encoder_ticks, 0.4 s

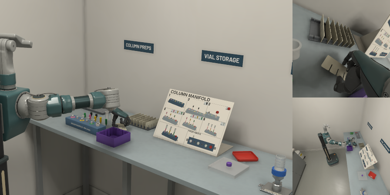R joints 94 47 -108 84 -124 78 -81, 645 -314 864, 0 0 -100, 58 -81 0, 23, tips 17 21 106, 17 73 108, 6 44 65, -10 42 58, -22 41 52. Torso joints 632. Base. Camera -1267 -1176 1633, 90 33 -27, 35 -93 3
3116,2580,816,2999,642,2939,1130,23,17,21,106,17,73,108,6,44,65,-10,42,58,-22,41,52,632,0,0,2048

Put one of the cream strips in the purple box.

3175,2626,836,3056,665,2982,1081,8,17,22,105,17,69,106,6,45,65,-10,42,58,-21,41,52,632,0,0,2048
